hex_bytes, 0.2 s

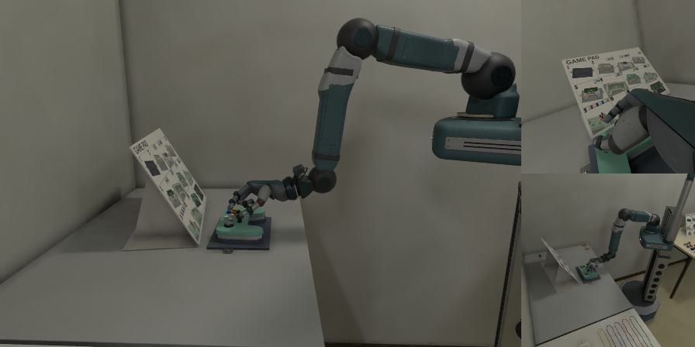R -62 307 900, -68 50 -54, -69 -19 70, 18, tips 15 24 125, 15 70 125, 6 44 75. Base. Camera 1178, 0 23 97, 100 1 0

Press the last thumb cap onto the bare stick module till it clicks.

800800800800800800D0A800800800800800800800800800B067DC6B7
